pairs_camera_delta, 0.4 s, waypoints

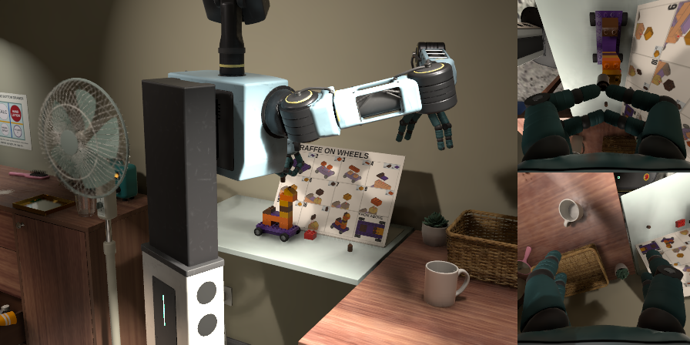R 436 -85 1600, 0 97 26, -64 -20 75, 112, tips 19 -66 131, 19 66 131, -19 66 131, -19 -66 131. L 96 20 1918, 10 97 21, 54 -23 81, 5, tips 19 10 110, 19 -12 110, -19 -5 108, -19 6 108. Base. Camera 721, 0 -97 -26

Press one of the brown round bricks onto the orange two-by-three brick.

R: position x=+0 y=+0 z=+0 rotation rx=+0.0 ry=+0.0 rz=-0.1 | L: position x=-3 y=+2 z=+7 rotation rx=+0.1 ry=-0.5 rz=+0.2 grip=-5 thumb thumb_x=+0 thumb_y=-6 thumb_z=-4 index index_x=+0 index_y=+10 index_z=-7 middle middle_x=+0 middle_y=+5 middle_z=-4 ring ring_x=+0 ring_y=-5 ring_z=-4 | base forward=+0 left=+0 turn_left=+0.0
